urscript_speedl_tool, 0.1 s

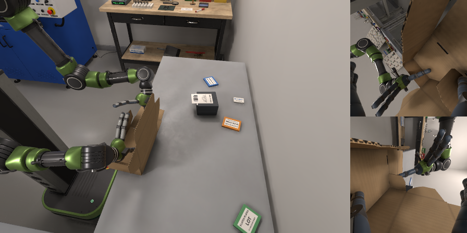R -194 648 473, 31 23 92, -9 -96 27, 126, tips 0 -97 133, 12 102 128, -12 102 129. L -215 665 563, -51 37 -77, 69 72 -11, 126, tips 0 102 128, 12 -101 129, -12 -101 129. Base. Camera 753, 0 75 66, 100 0 0

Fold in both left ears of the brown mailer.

speedl(in_tool([0.003, 0.002, -0.001, 0.00, 0.00, 0.00]), a=5) # right
rq_move(0) # right
set_thumb([0.000, 0.000, 0.000]) # right
set_index([0.000, 0.000, 0.000]) # right
set_middle([0.000, 0.000, 0.000]) # right
speedl(in_tool([-0.093, 0.046, 0.073, 0.00, 0.00, 0.00]), a=5) # left
rq_move(0) # left
set_thumb([0.000, 0.000, 0.000]) # left
set_index([0.000, 0.000, 0.000]) # left
set_middle([0.000, 0.000, 0.000]) # left
set_base([0.000, 0.000, 0.00])
